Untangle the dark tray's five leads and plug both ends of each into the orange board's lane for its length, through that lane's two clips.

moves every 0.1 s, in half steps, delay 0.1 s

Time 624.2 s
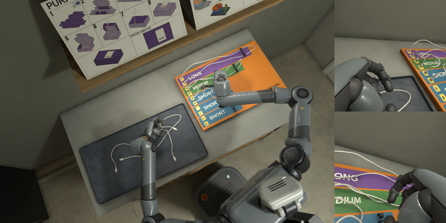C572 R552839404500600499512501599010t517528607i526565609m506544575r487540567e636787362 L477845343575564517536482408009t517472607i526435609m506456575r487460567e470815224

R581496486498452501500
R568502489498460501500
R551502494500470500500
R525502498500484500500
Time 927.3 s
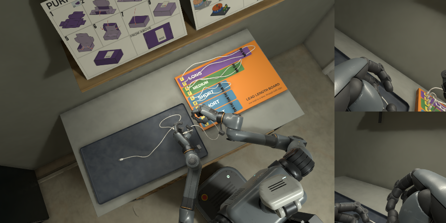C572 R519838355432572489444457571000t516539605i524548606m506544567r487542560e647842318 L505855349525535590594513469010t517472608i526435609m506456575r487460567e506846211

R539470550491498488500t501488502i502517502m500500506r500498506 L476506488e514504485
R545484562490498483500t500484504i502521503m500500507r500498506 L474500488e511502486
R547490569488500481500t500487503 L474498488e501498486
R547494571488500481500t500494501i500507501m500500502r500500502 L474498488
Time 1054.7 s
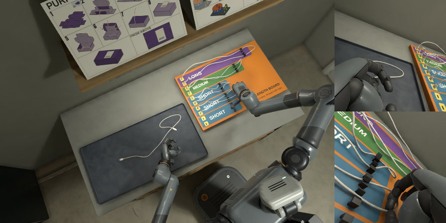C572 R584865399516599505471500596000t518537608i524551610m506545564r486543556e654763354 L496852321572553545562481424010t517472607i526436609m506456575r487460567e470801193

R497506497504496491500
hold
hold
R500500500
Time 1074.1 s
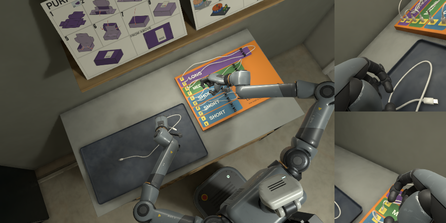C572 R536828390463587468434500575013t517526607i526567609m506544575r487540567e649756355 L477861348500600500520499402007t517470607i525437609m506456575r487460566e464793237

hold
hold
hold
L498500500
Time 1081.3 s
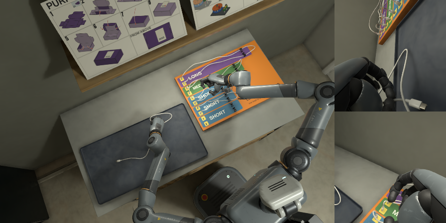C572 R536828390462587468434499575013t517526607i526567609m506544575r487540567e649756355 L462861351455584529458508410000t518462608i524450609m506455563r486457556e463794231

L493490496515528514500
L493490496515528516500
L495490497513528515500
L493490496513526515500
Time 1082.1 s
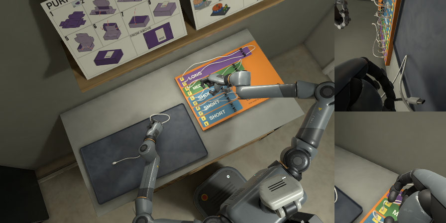C572 R536828390462587468434499575013t517526607i526567609m506544575r487540567e649756355 L459856351456565562424510436000t518462608i524450609m506455563r486457556e463795224

L500500500
hold
hold
L501494496506508501500
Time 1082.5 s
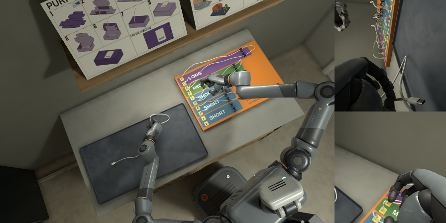C572 R536828390462587468434499575013t517526607i526567609m506544575r487540567e649756355 L459856351457564563423510437000t518462608i524450609m506455563r486457556e463795224

L499488494514514503500
L498486489519520505500
L499482487521524505500
L496482489523526507500
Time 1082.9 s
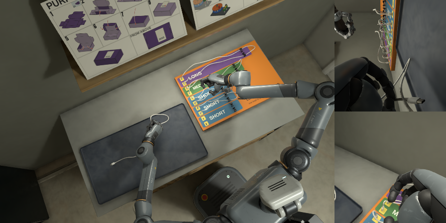C572 R536828390462587468434499575013t517526607i526567609m506544575r487540567e649756355 L459854350462558572417513446000t518462608i524450609m506455563r486457556e463798221

L498482489525526508500
L498482489525526506500
L498482489523526506500
L498480489523524507500
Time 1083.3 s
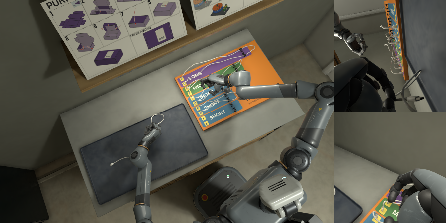C572 R536828390462587468434499575013t517526607i526567609m506544575r487540567e649756355 L459849348475542588407516466000t518462608i524450609m506455563r486457556e464801218

L498482489523524507500
L498482489523526506500
L498484491523524506500
L497488493518518504500
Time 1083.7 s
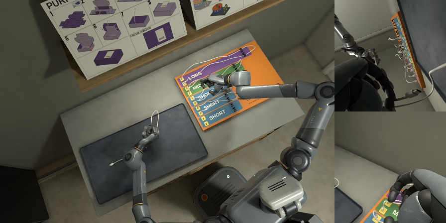C572 R536828390462587468434499575013t517526607i526567609m506544575r487540567e649756355 L459844346492524597402515487000t518462608i524450609m506455563r486457556e465803220

L499490496512514503500
L499494498508508502500
hold
hold
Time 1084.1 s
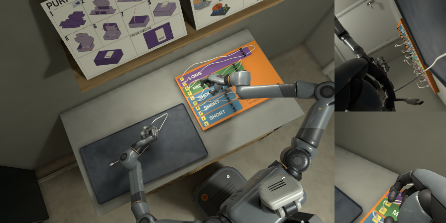C572 R536828390462587468434499575013t517526607i526567609m506544575r487540567e649756355 L459842345502514599401514500000t518462608i524450609m506455563r486457556e466805223

hold
hold
hold
L500498502
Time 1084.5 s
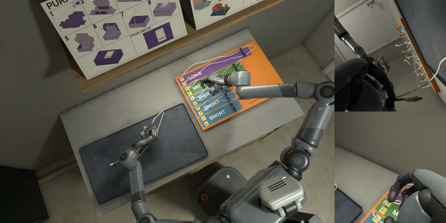C572 R536828390462587468434499575013t517526607i526567609m506544575r487540567e649756355 L459842345502514599401514500000t518462608i524450609m506455563r486457556e466805223

hold
hold
hold
hold
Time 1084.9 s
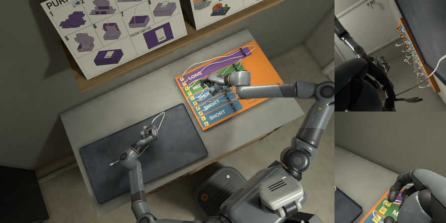C572 R536828390462587468434499575013t517526607i526567609m506544575r487540567e649756355 L459842345502514599401514500000t518462608i524450609m506455563r486457556e466805223

hold
hold
hold
hold
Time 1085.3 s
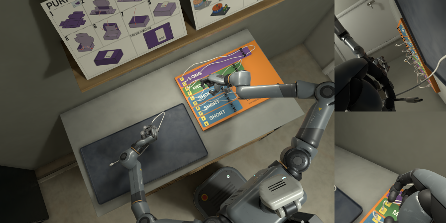C572 R536828390462587468434499575013t517526607i526567609m506544575r487540567e649756355 L459842345502514599401514500000t518462608i524450609m506455563r486457556e466805223

hold
L509498480495506503500
L517496461491514504500
L522492452489516502500
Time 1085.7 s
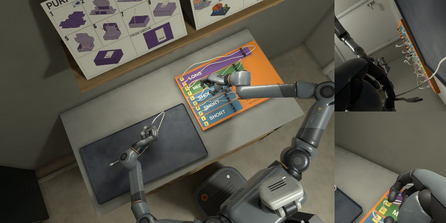C572 R536828390462587468434500575013t517526607i526567609m506544575r487540567e649756355 L460842343503515599401513501000t518462608i524450609m506455563r486457556e465804222

L522492450489518502500
L522494450489518504500
L524494450487518503500
L524492450487518501500
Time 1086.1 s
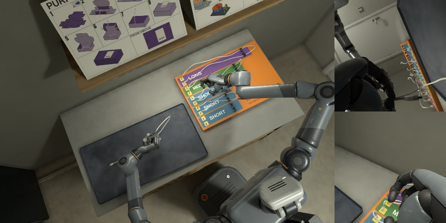C572 R536828390462587468434499575013t517526607i526567609m506544575r487540567e649756355 L465840332515524596401511513000t518462608i524450609m506455563r486457556e463797215

L522492450489518502500
L522494450489518502500
L524492450489518504500
L524492452489518504500
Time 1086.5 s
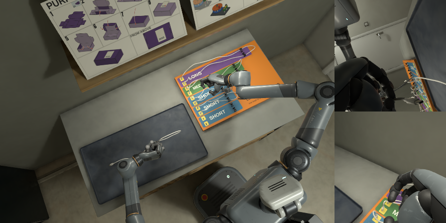C572 R536828390462587468434499575013t517526607i526567609m506544575r487540567e649756355 L471839321527532591404511524000t518462608i524450609m506455563r486457556e463791210

L522494452487518501500
L520494458489516502500
L517494465491514502500
L509498480
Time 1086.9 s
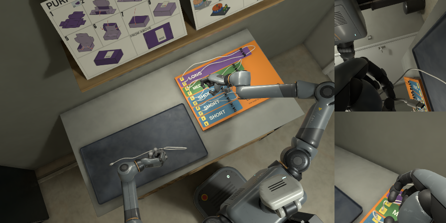C572 R536828390462587468434499575013t517526607i526567609m506544575r487540567e649756355 L476838310537541584407512535000t518462608i524450609m506455563r486457556e463786206

hold
hold
hold
hold
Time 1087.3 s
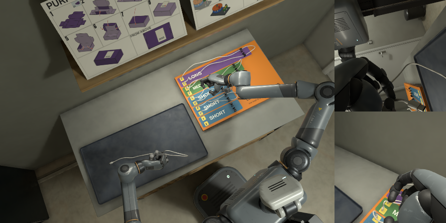C572 R536828390462587468434499575013t517526607i526567609m506544575r487540567e649756355 L477838308539542582408512538000t518462608i524450609m506455563r486457556e463785205

L500498500
hold
hold
hold
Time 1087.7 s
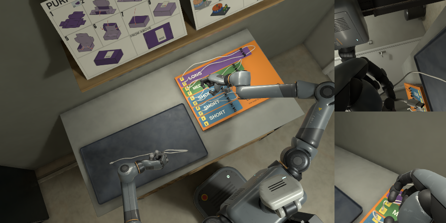C572 R536828390462587468434499575013t517526607i526567609m506544575r487540567e649756355 L477838308539542582408512538000t518462608i524450609m506455563r486457556e463785205

hold
hold
hold
hold
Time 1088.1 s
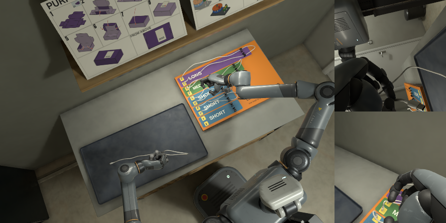C572 R536828390462587468434499575013t517526607i526567609m506544575r487540567e649756355 L477838308539542582408512538000t518462608i524450609m506455563r486457556e463785205

hold
hold
hold
hold
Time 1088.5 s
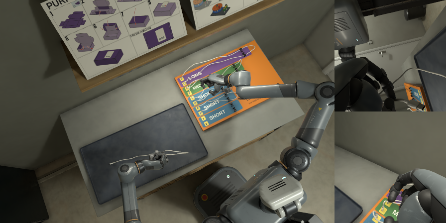C572 R536828390462587468434499575013t517526607i526567609m506544575r487540567e649756355 L477838308539542582408512538000t518462608i524450609m506455563r486457556e463785205

hold
hold
hold
hold
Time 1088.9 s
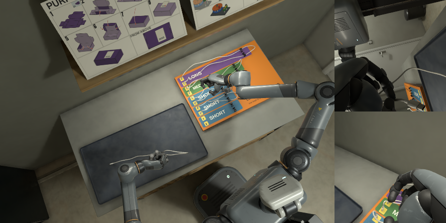C572 R536828390462587468434499575013t517526607i526567609m506544575r487540567e649756355 L477838308539542582408512538000t518462608i524450609m506455563r486457556e463785205

hold
hold
hold
hold
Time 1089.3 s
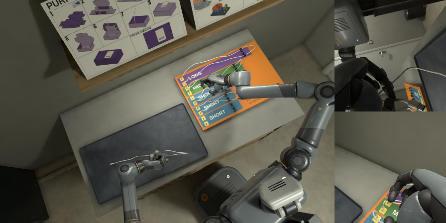C572 R536828390462587468434499575013t517526607i526567609m506544575r487540567e649756355 L477838308539542582408512538000t518462608i524450609m506455563r486457556e463785205

hold
hold
hold
hold
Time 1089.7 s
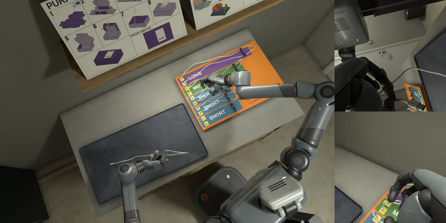C572 R536828390462587468434499575013t517526607i526567609m506544575r487540567e649756355 L477838308539542582408512538000t518462608i524450609m506455563r486457556e463785205

hold
hold
hold
hold
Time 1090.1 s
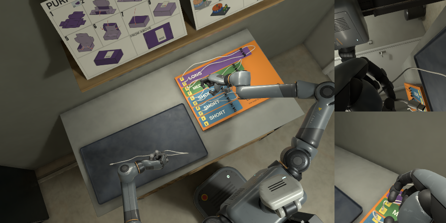C572 R536828390462587468434499575013t517526607i526567609m506544575r487540567e649756355 L477838308539542582408512538000t518462608i524450609m506455563r486457556e463785205

hold
hold
hold
hold
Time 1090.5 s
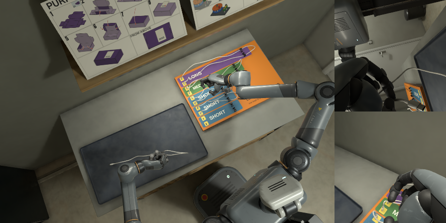C572 R536828390462587468434499575013t517526607i526567609m506544575r487540567e649756355 L477838308539542582408512538000t518462608i524450609m506455563r486457556e463785205

hold
hold
hold
hold
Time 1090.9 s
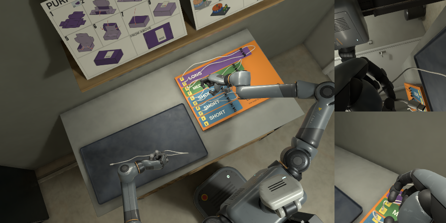C572 R536828390462587468434499575013t517526607i526567609m506544575r487540567e649756355 L477838308539542582408512538000t518462608i524450609m506455563r486457556e463785205

hold
hold
hold
hold
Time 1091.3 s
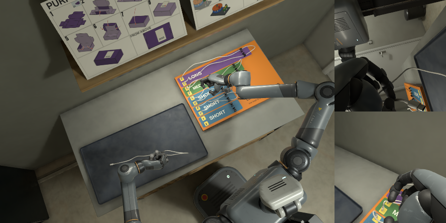C572 R536828390462587468434499575013t517526607i526567609m506544575r487540567e649756355 L477838308539542582408512538000t518462608i524450609m506455563r486457556e463785205

hold
hold
hold
hold
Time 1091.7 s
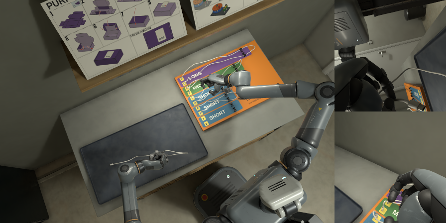C572 R536828390462587468434499575013t517526607i526567609m506544575r487540567e649756355 L477838308539542582408512538000t518462608i524450609m506455563r486457556e463785205

L498510508492504506500
L494522515487506513500
L493532521481506520500
L492538525476506525500
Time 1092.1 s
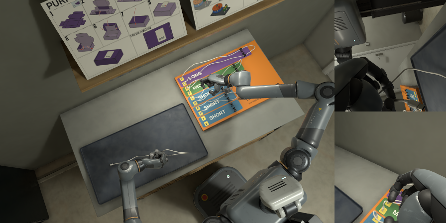C572 R536828390462587468434499575013t517526607i526567609m506544575r487540567e649756355 L476840309539548578409510540000t518462608i524450609m506455563r486457556e462785208

L490540526473508527500
L490540526474508525500
L488536526476508523500
L488530524478506522500
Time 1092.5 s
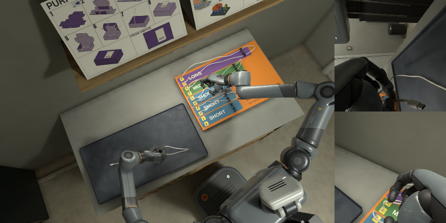C572 R536828390462587468434499575013t517526607i526567609m506544575r487540567e649756355 L474850314532568565410500544000t518462608i524450609m506455563r486457556e461785219

L486526523481502518500e503490548
L486526525484498517500
L484524525486496515500
L482522524487496513500
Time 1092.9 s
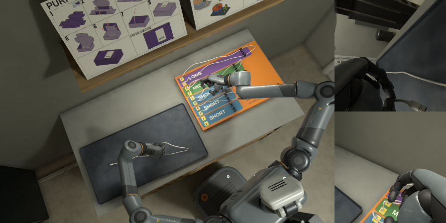C572 R536828390462587468434499575013t517526607i526567609m506544575r487540567e649755355 L471856320523581554411494546000t518462608i524450609m506455563r486457556e461784231

R500498500 L479520526489496514500
L481520526489496514500
L481520528486496515500
L481520528486496515500
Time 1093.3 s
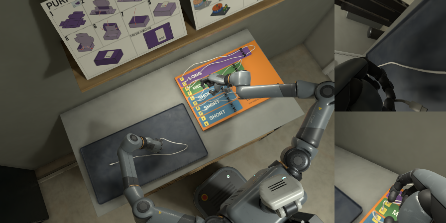C572 R536828390462587468434499575013t517526607i526567609m506544575r487540567e649755355 L466862325513588547411490544000t518462608i524450609m506455563r486457556e463785240

L481520528487498513500
L479522526489498514500
L482520524489496514500
L485514521489496512500
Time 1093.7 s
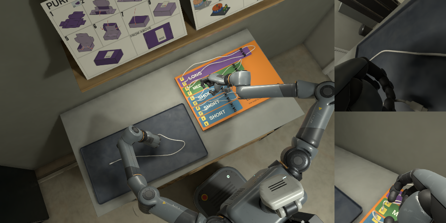C572 R536828390462587468434499575013t517526607i526567609m506544575r487540567e649755355 L462866330504592538411486544000t518462608i524450609m506455563r486457556e468787252

L491508512
hold
hold
hold
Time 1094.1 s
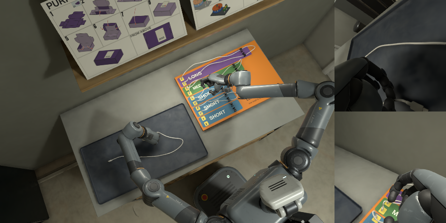C572 R536828390462587468434499575013t517526607i526567609m506544575r487540567e649755355 L459869334497594533411483543000t518462608i524450609m506455563r486457556e471789258

hold
hold
hold
hold
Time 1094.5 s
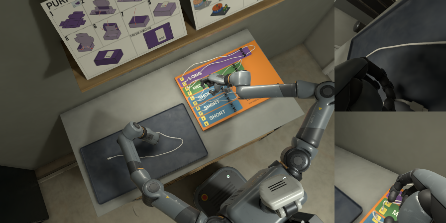C572 R536828390462587468434499575013t517526607i526567609m506544575r487540567e649755355 L459869334497594533411483543000t518462608i524450609m506455563r486457556e471789258

hold
hold
hold
hold
